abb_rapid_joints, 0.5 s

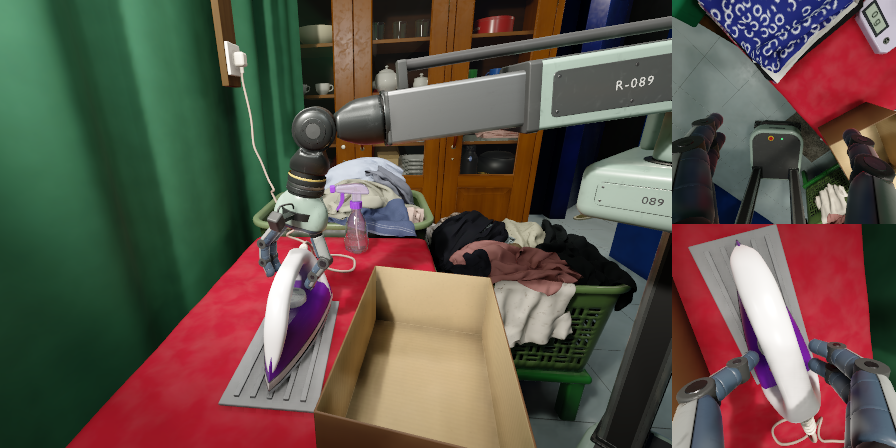R joints 40 84 159 -1 -71 21, 531 -578 118, 16 -16 -97, 48 -85 22, 54, tips 0 -37 146, 12 35 146, -12 35 147. L joints -19 99 241 0 -99 109, 668 -39 281, 0 0 -100, 0 -100 0, 126, tips 0 75 145, 12 -74 147, -12 -74 147. Torso joints 630. Camera 774 -126 386, -57 -75 -34, -79 61 -4
T_ROB_R: MoveAbsJ [39.8,83.7,158.7,-1.4,-70.7,20.8], vmax, fine, tool0;
T_ROB_R: g_MoveTo 54.2;
T_ROB_R: Set_thumb [0.0,-36.6,145.9];
T_ROB_R: Set_index [11.5,34.6,146.3];
T_ROB_R: Set_middle [-11.5,34.7,146.5];
T_ROB_L: MoveAbsJ [-18.7,99.2,240.5,0.0,-99.1,108.7], vmax, fine, tool0;
T_ROB_L: g_MoveTo 126.1;
T_ROB_L: Set_thumb [0.0,75.2,145.4];
T_ROB_L: Set_index [11.5,-74.1,146.5];
T_ROB_L: Set_middle [-11.5,-74.1,146.5];
Set_torso [630.4];

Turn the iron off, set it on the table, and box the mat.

T_ROB_R: MoveAbsJ [39.8,83.2,122.0,-2.6,-61.2,6.2], vmax, fine, tool0;
T_ROB_R: g_MoveTo 55.1;
T_ROB_R: Set_thumb [0.0,-36.3,145.9];
T_ROB_R: Set_index [11.5,35.4,146.4];
T_ROB_R: Set_middle [-11.5,35.3,146.6];
